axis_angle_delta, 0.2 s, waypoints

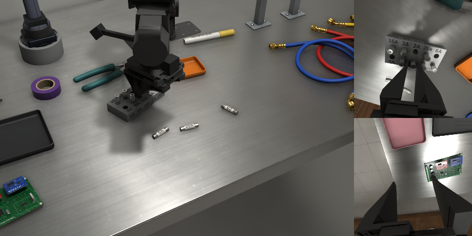R 397 -296 119, -4 1 -100, -6 100 2, 75. L 289 126 41, 0 0 -100, -39 92 0, 19. Camera 966 -165 610, -65 37 -66, 48 88 1

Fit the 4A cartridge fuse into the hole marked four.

left position: 0.0 0.0 -0.1
